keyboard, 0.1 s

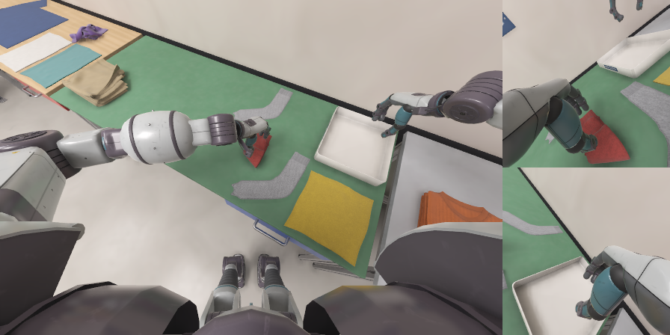R 481 487 425, 0 100 1, -1 -1 100, 55, tips 21 20 153, 30 96 155, 6 96 154. L 28 595 429, 11 98 14, -63 17 -75, 60, tips 21 -18 153, 30 -98 155, 6 -98 155. Base. Head 0 63. Camera 1515, 0 89 45, 100 0 0

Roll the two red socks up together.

L> a1 s1 thumb 0 1 0 middle 0 -1 0
